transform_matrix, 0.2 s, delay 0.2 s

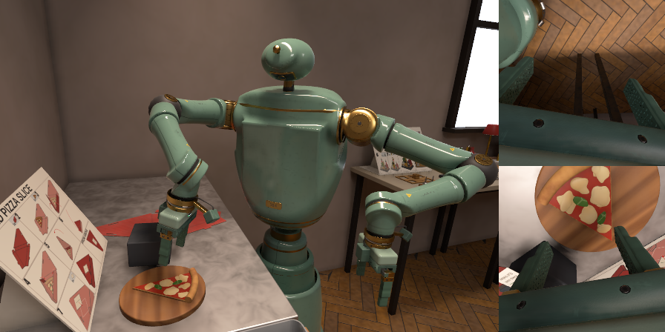R 567 -91 107, 5 -20 -98, 97 23 0, 75. L 320 345 11, 0 1 -100, 85 52 1, 110. Base. Camera 1064 353 506, -86 -43 -27, -45 89 3
right matrix: -0.230 0.972 0.049 0.567 0.951 0.235 -0.200 -0.091 -0.206 0.001 -0.978 0.107; gripper: 0.075
left matrix: -0.523 0.853 0.004 0.320 0.853 0.523 0.006 0.345 0.003 0.006 -1.000 0.011; gripper: 0.110
base: 0.000 0.000 0.000

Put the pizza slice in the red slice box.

right matrix: -0.303 0.951 0.064 0.569 0.930 0.310 -0.196 -0.088 -0.206 0.000 -0.978 0.089; gripper: 0.094
left matrix: -0.525 0.851 0.004 0.321 0.851 0.525 0.005 0.345 0.003 0.006 -1.000 0.011
